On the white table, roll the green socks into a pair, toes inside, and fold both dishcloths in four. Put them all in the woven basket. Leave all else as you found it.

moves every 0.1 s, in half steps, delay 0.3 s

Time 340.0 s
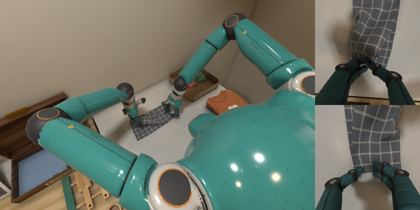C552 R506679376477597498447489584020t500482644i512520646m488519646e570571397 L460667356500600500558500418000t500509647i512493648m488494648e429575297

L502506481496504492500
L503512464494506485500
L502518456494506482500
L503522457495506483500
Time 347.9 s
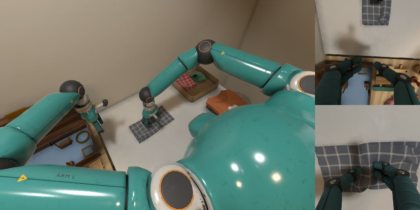C552 R480680361500600500420500441021t500481645i512520646m488520646e543586381 L425641335500600500553500415027t500523645i512479646m488478646e423564262

Rt500504501i500496501m500496501
Rt500504501m500496501
Rt500504500i500496500
Rt500506500i500495500m500495500
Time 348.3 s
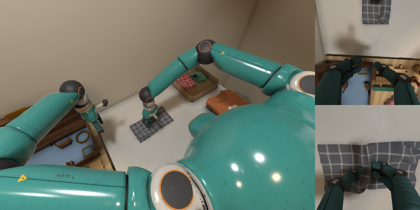C552 R480680361500600500420500440013t500485645i512516646m488516646e543586381 L425641335500600500553500415027t500523645i512479646m488478646e423564262

Rt500506500i500494500m500494500
Rt500506500i500495500m500494500
Rt500506500i500494500m500494500
Rt500501499i500494499m500494499
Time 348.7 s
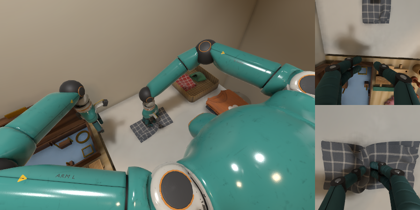C552 R480679361500600500420500440004t500490646i512512647m488512647e543586381 L425641335500600500553500415027t500523645i512479646m488478646e423564262

Ri500493499m500493499
Ri500492499m500493499
Rm500493499
R504508501t500503499i500497499m500497499
Rt500510496i500493497m500493497
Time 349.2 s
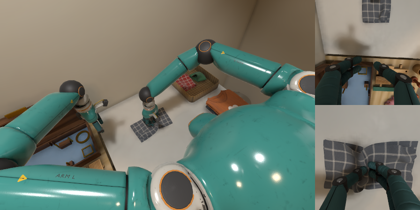C552 R480679361500600500420500440001t500489646i512507648m488507648e543586381 L425641335500600500553500415027t500523645i512479646m488478646e423564262

Rt500517492i500489494m500489494
Rt500520490i500485493m500486493
Rt500520490m500486493
Ri500485493
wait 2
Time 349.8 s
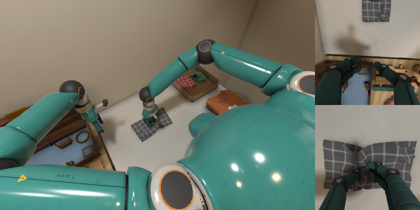C552 R480679361500600500420500440000t500490646i512506647m488505647e543586381 L425641335500600500553500415027t500523645i512479646m488478646e423564262

hold
R502486501
R502462501
R502442504
R507434508e517454508
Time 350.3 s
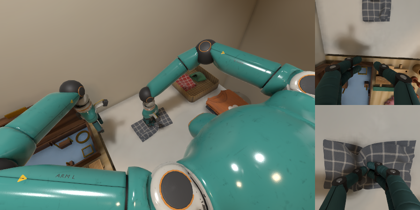C552 R480678361500600500420500440000t500492645i512505647m488505646e543585381 L425641335500600500553500415027t500523645i512479646m488478646e423564262

R514426518e525446514
R520416526e534444519
R525418533e541450522
R528420539e547450521
